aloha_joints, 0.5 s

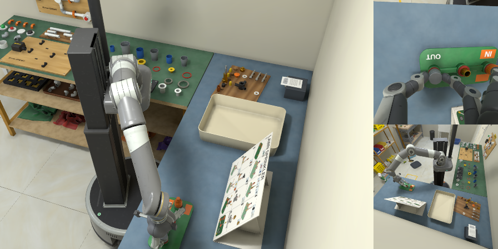R joints 81 62 10 66 -24 69 -158, 246 -643 63, 5 11 -99, 39 91 12, 28, tips 0 -28 176, 30 124 158, 0 23 178, -30 124 158. Torso joints 828. Base. Camera 337 -1371 1413, 0 70 -71, 100 -1 0
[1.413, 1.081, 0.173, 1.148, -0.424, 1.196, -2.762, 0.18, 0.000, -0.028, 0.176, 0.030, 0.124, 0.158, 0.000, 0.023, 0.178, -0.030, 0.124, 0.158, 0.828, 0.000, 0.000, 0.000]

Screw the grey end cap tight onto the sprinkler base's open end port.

[1.334, 0.995, -0.009, 1.309, -0.081, 0.969, -1.830, 0.07, 0.000, -0.011, 0.170, 0.030, 0.108, 0.169, 0.000, 0.001, 0.169, -0.030, 0.109, 0.169, 0.828, 0.000, 0.000, 0.000]
